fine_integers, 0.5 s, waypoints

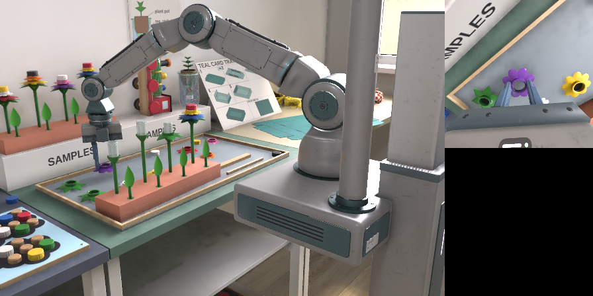R 676 214 829, 0 0 -100, -51 -86 0, 33. Base. Camera -442 908 1267, 65 -70 -30, -74 -68 -1
67636,21355,82908,30309,-8256,-76,3306,0,0,0

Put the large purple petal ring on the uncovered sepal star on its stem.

55071,16200,97830,31288,-2357,-126,3105,-21,0,2
